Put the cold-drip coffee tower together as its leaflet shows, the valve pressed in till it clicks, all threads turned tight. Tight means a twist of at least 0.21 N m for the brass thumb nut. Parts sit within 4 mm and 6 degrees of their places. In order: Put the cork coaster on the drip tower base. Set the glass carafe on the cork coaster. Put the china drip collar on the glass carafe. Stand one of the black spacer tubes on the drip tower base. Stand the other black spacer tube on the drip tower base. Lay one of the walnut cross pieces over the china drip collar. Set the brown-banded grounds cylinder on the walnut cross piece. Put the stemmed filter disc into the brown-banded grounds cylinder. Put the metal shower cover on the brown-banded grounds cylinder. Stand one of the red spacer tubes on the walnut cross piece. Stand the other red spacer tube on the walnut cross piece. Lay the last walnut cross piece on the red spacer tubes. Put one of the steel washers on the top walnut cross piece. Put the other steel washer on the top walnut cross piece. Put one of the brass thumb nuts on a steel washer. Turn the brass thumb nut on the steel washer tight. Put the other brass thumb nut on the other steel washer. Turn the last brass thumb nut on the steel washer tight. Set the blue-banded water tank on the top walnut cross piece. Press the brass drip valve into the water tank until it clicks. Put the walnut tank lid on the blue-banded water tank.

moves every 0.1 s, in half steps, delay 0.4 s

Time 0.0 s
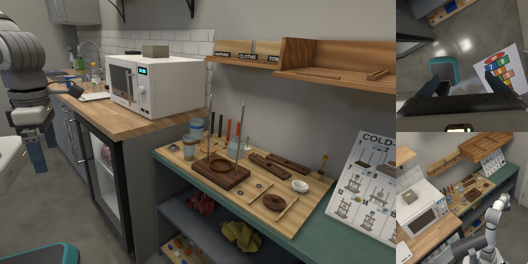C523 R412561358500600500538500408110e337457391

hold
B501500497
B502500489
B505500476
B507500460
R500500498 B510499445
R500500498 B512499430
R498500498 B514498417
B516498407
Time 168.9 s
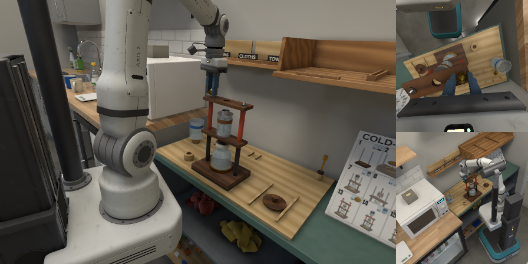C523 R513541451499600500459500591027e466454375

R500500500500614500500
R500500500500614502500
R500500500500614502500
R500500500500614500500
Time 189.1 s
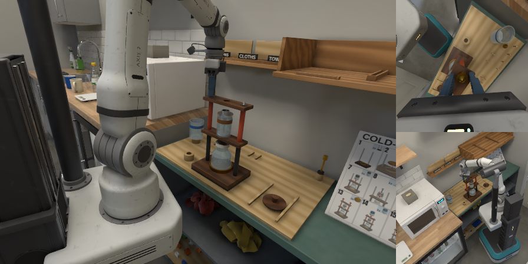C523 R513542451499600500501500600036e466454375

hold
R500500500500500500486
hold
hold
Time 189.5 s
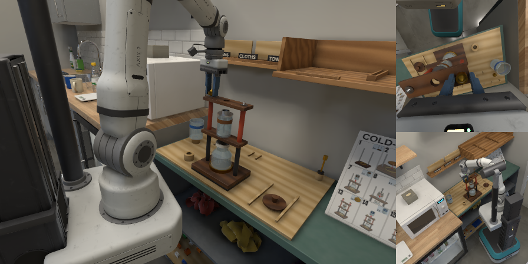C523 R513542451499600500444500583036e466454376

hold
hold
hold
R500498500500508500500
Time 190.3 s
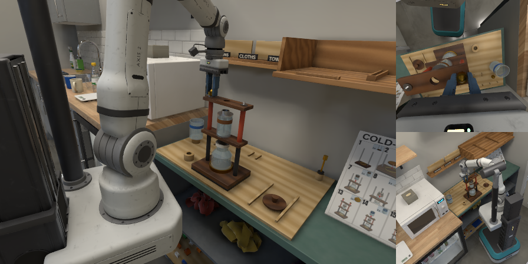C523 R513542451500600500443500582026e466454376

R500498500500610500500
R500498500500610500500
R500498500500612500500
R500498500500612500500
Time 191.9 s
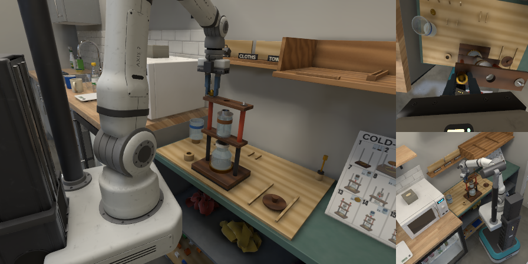C523 R513542451500600500571500429026e466454375

R500498500500610500500
R500498500502610500500
R500498500502612500500
R500498500500612500500
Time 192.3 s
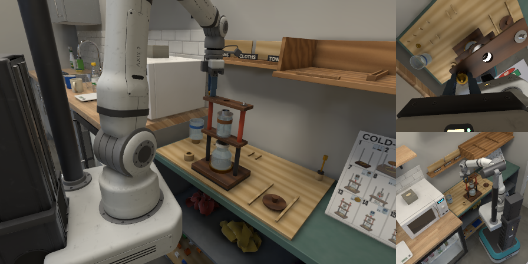C523 R513542451500600500501500400026e466454375

R500498500500612500500
R500498500500610500500
R500498500500610500500
R500498500502604500510
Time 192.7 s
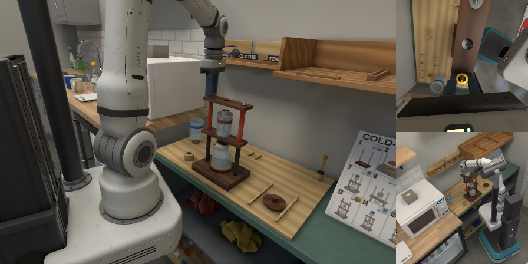C523 R513542451500600500439500421026e465454375

R500498500502570500500
hold
hold
R498500500500492500500
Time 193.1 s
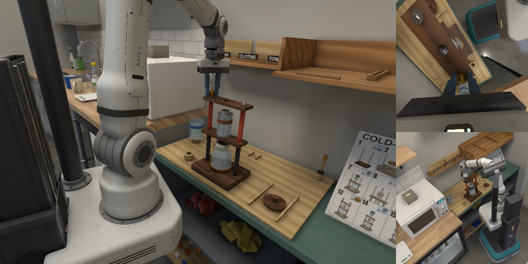C523 R513542451500600500401500485026e466454376

R498500500500458500500
R500500500500418500500
R500500500500396500500
R500500500500390500500
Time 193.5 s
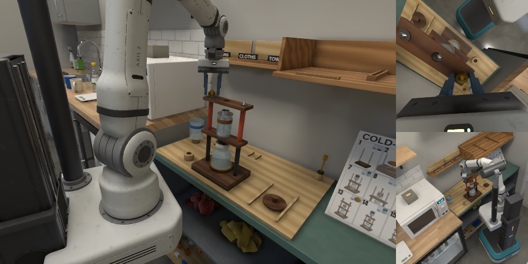C523 R513542451500600501400500506036e465454375

R500500500500390500500
R500500500500390500500
R500500500500390498500
R500500500500390498500
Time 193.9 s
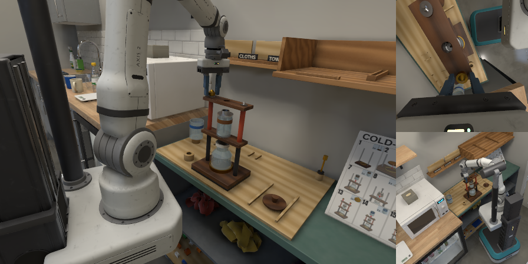C523 R513542451500600501417500445036e465454375

R500498500500390498500
R500500500498390500500
R500500500498390500500
R500500500500390500500
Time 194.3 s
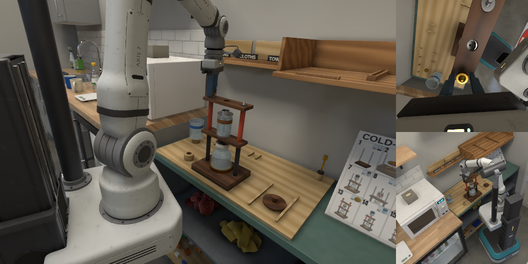C523 R513542451500600501469501405036e465454375

R500498500500390500500
R500500498500390500500
R500500500500390500500
R500500500500390500500
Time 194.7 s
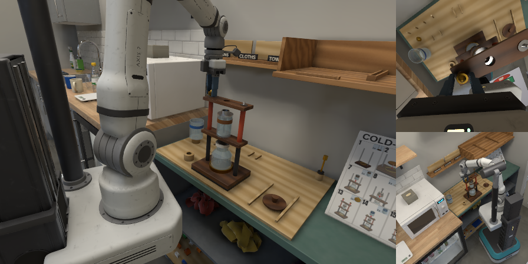C523 R513542451500600500543500410036e466454375

R500498500500390498500
R500500500500396498500
R500500500500432500500
R500500500500472500500
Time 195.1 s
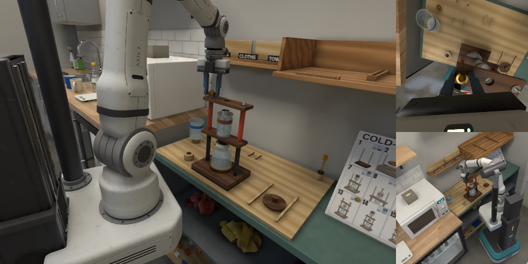C523 R513542451499600501593501464036e466454375

hold
R498500500500500500480
hold
R500500500
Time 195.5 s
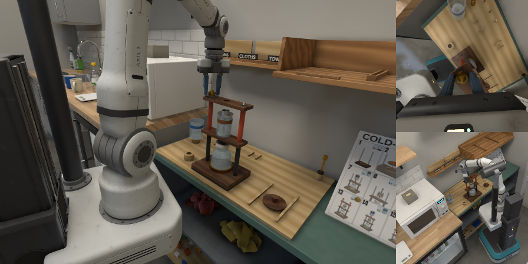C523 R513542451499600501598500522036e466454375

hold
hold
hold
R500500500500512500500
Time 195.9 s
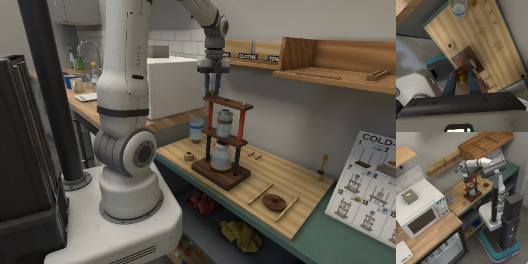C523 R513542451500600501597500523027e466454375

R500500500500524500500
R500500500500530500500
R500500500500530500500
R500500500500530500500
R500500500500532500500
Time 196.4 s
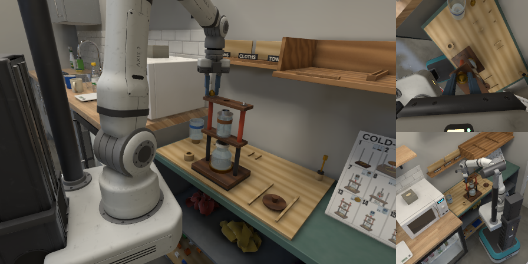C523 R513542451500600501598500517026e466454375

R500500500500532500500
R498500500500532500500
R498500500500532500500
R498500500500532500500
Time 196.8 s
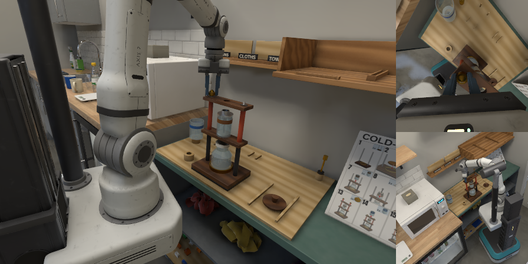C523 R513542451500600501600500494025e466454375

R498498500500532500500
R498498500500532500500
R498498500500530500500
R498498500500530500500
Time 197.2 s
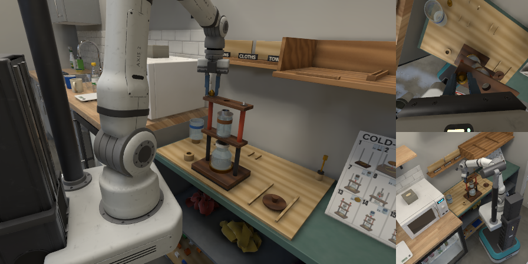C523 R513542451500600501597500474025e465454375

R498498500500532500500
R498498500500532500500
R498498500500532502500
R498498500500532502500
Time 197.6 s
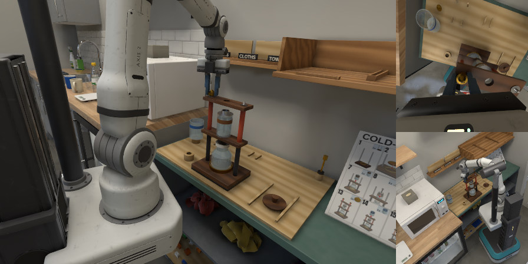C523 R513542451500600501589500454025e465454375

R498498500500532500500
R498498500500532500500
R498498500500532500500
R498498500500532500500
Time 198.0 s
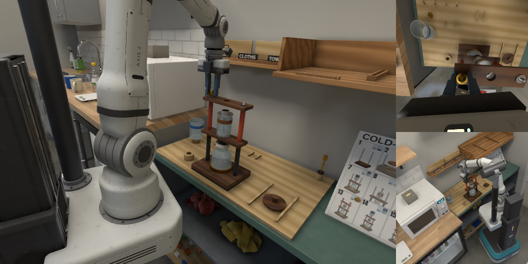C523 R513542451500600500575500434025e466454375

R498498500500532500500
R498498500500532500500
R498498500500532500500
R498498500500530500500
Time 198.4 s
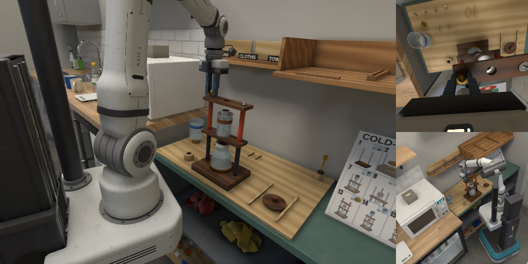C523 R513542451500600500561500421025e465454375

R498498500502524500500
R498498500502518500500
R498498500500514500500
R498498500500512502500
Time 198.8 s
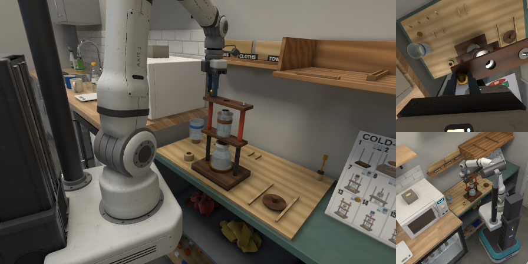C523 R514542451500600500542500409025e465454375

R498498500502512502500
R498498500500512500500
R498498500500512500500
R500500500500498500500
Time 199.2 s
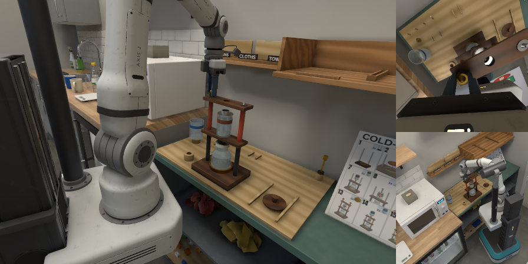C523 R514542451500600500532500405025e465454375

hold
R500500500500496500500
hold
hold
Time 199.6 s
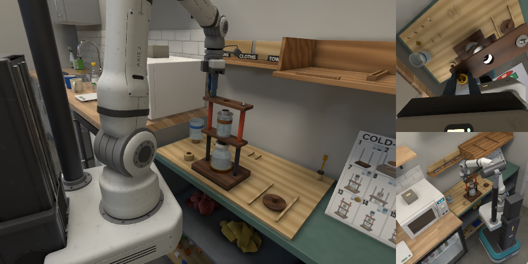C523 R514542451500600500526500403025e465454375

R500500500500498500513
hold
hold
hold
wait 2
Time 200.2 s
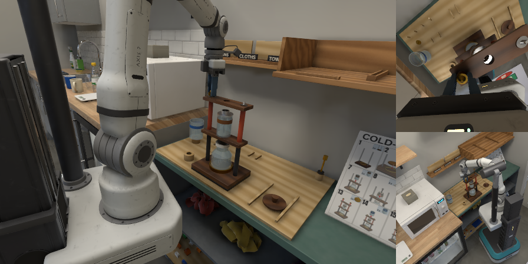C523 R513542451500600500528500404027e466454375

R500470502
R501444512
R502446549
R504476583
R510522600
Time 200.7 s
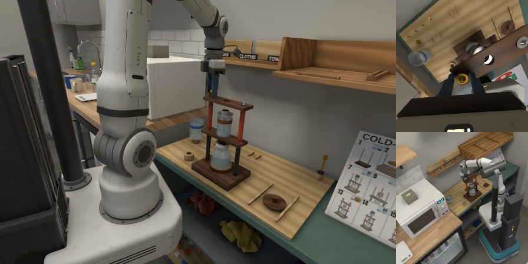C523 R513542451500600500529500404038e466454375

R511558592500504500500
R511582578502506500500
R510592570502508500500
R510598564500508500500
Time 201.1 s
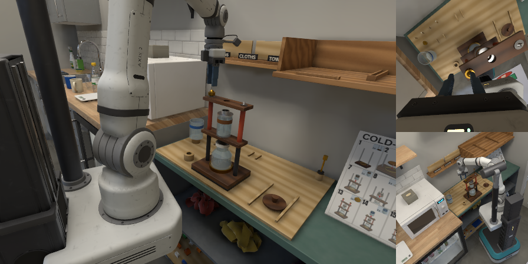C523 R514533459500600500529500404038e467455380

R511602562500508500500
R511602562502508500500
R510600564502508500500
R508596565502510500500
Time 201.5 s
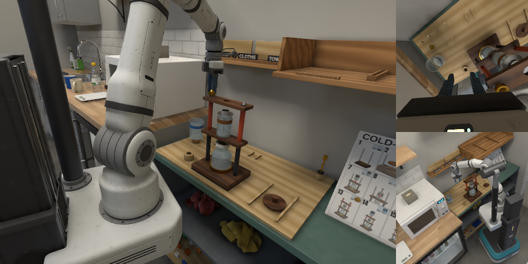C523 R515547476500600500525500403038e475461396

R508594569502510500500
R507592573502510500500
R509588576500510500500
R508586580500508500500
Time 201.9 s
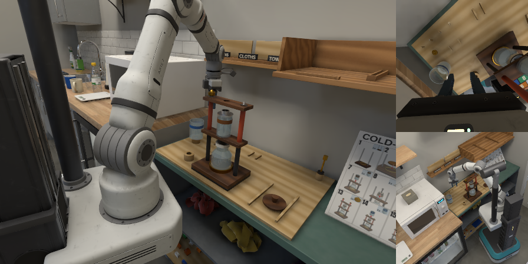C523 R517567488500600500520500402038e481469412

R506582581502506498500
R505580579502504498500
R505574575
R505566559
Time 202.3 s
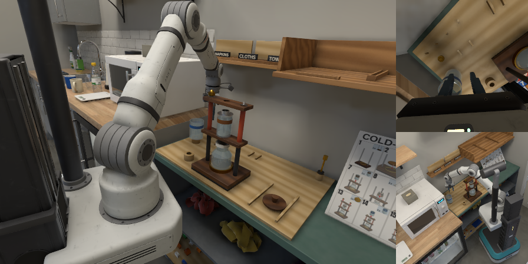C523 R519588504499600499512499401038e487487431

R503554541
R502532518502500500500
hold
hold
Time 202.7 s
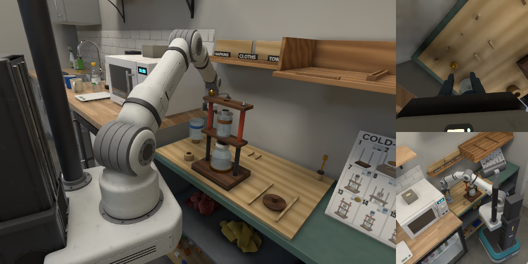C523 R519602518500600499510499400038e488500441

R500498500
hold
hold
hold
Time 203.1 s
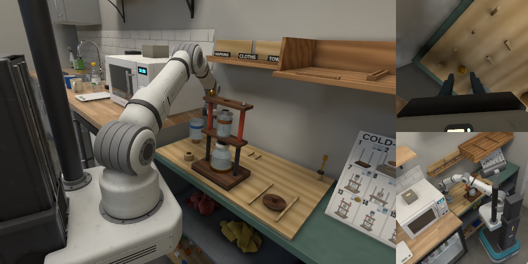C523 R519610523500600500510500400038e489508446

R500514500
R500530500
R500544500
R500544500
R500538500
R500528500
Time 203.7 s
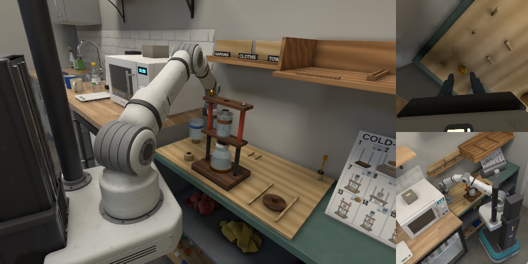C523 R519611524500600500510500400038e490510447

R500514500
hold
hold
hold
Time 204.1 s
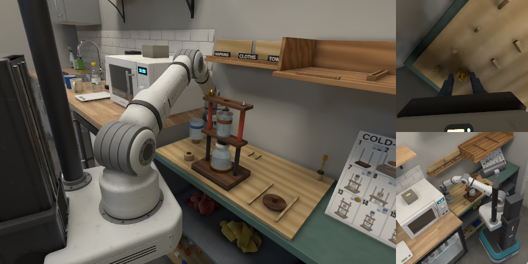C523 R519619523500600500510500400038e490513448

R500500500500500500476
hold
hold
hold
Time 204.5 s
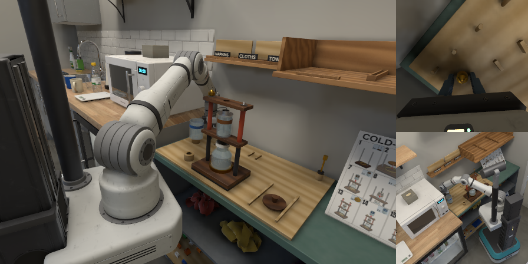C523 R519621524500600500510500400038e490514449

hold
hold
hold
hold
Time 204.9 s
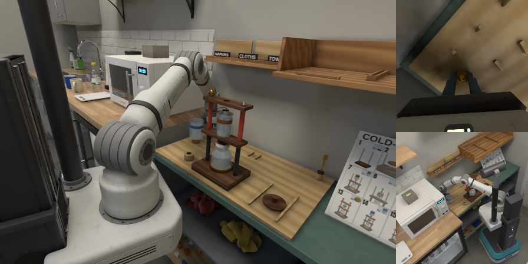C523 R519621524500600500510500400027e490514449

R501480494
R504460486
R515440463
R521434440
R527430425
R528428419
R528428417
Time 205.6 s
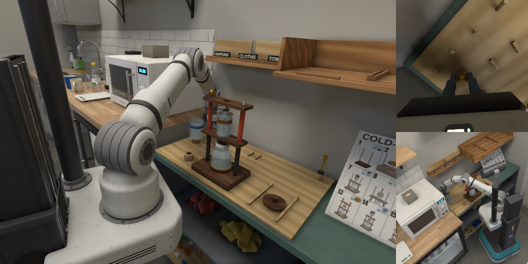C523 R521614520500600500510500400027e490508446

R526428417
R524426416498498500500
R522424418
R522422420
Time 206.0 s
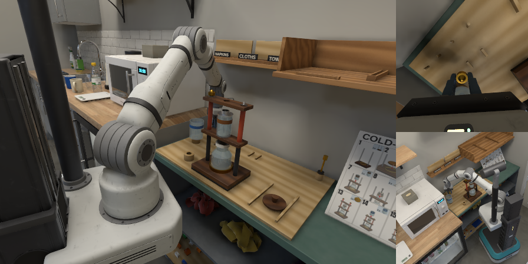C523 R526602507500600501510501400027e492496437

R520420422
R517416424500498500500
R513414425
R511412427
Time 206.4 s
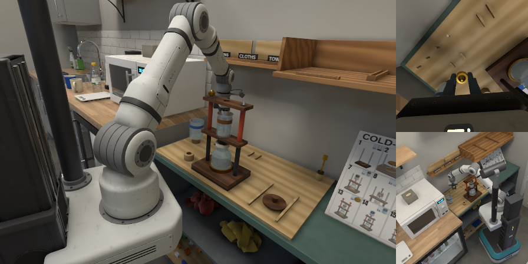C523 R531587491500600501511501401027e491481423

R509412429
R504412430498498500500
R502412430
R501414428
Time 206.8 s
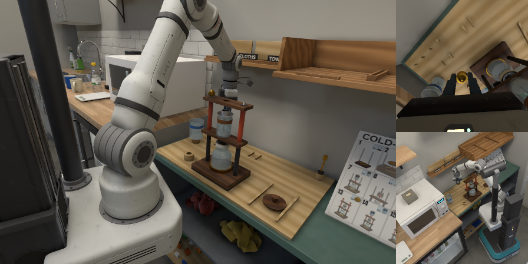C523 R535571476500600501512501401027e488470409

R501416424
R500422417
R501430411498498500500
R503442406
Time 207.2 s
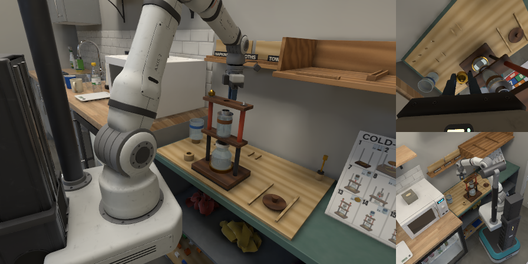C523 R536553462500600501513501401027e482462395

R506456400
R508474404
R510492415500500502500
R509512439
